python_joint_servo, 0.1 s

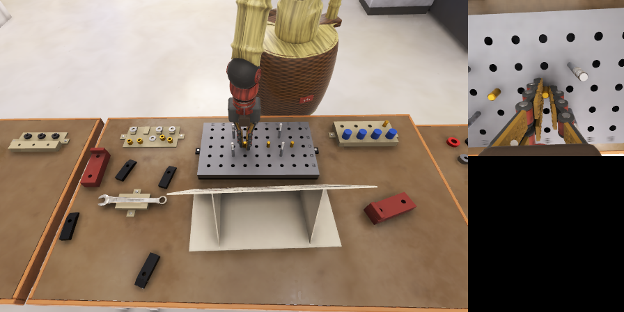R joints 45 14 41 103 1 22 -26, 356 -321 54, 0 1 -100, -33 -94 0, 9. Torso joints 322. Base. Camera 858 -497 709, -57 15 -81, 31 95 -4
arm.servo_j([0.782, 0.251, 0.723, 1.789, 0.010, 0.381, -0.458])
arm.gripper.move(0.009)
torso.move(0.322)
base.move(0.000, 0.000, 0.000)

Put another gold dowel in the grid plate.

arm.servo_j([0.782, 0.252, 0.723, 1.789, 0.014, 0.379, -0.462])
arm.gripper.move(0.023)
